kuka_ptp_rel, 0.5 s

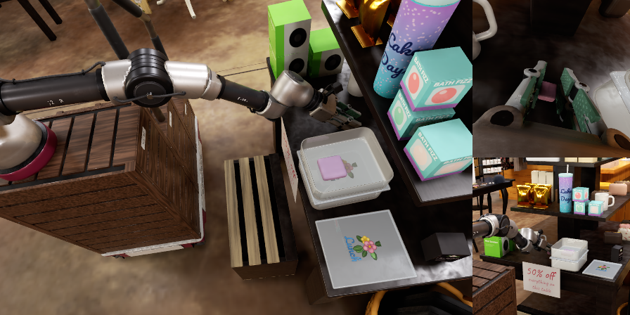R joints -95 90 41 -103 18 -63, 234 886 36, 24 78 -58, 96 -29 0, 27. Camera 755 559 794, -52 -6 -85, 12 98 -14

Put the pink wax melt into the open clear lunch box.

PTP_REL {A1 -1.05, A2 -11.56, A3 16.10, A4 2.59, A5 0.73, A6 5.55}
GRIP(18.1)
